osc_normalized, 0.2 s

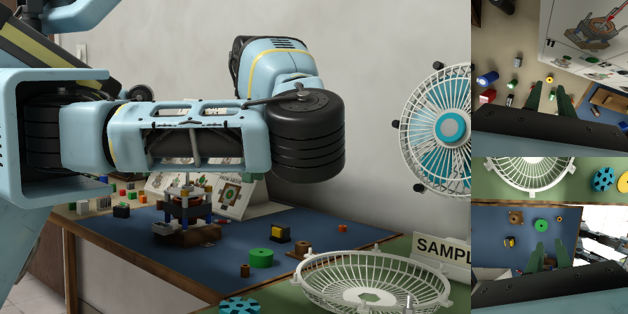R 413 -278 176, 0 0 -100, -97 -26 0, 22. L 564 333 69, 0 0 -100, 13 -99 0, 29. Base. Camera -249 -971 371, 66 73 -17, 75 -66 1

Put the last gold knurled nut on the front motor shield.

[-0.031, -0.128, -0.017, 0.005, -0.006, 0.600, 0.59, 0.000, 0.000, 0.000, 0.000, 0.000, 0.000, 0.48, 0.000, 0.000, 0.000]
